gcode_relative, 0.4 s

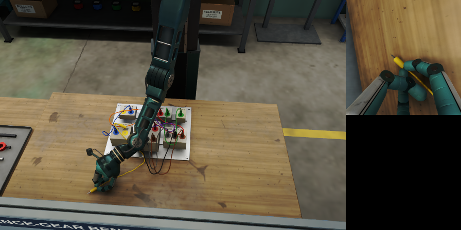R 508 -343 854, 35 -51 -79, -44 65 -62, 16, tips 0 29 105, 9 5 149, -9 5 149. Base. Camera 988 -69 1866, -63 3 -77, 5 100 0

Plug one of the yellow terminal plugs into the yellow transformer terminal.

G91 G1 X0.5 Y-0.2 Z9.9 A0.0 B0.0 C0.0 S1.3
M100 (thumb) 0.0 1.1 0.9
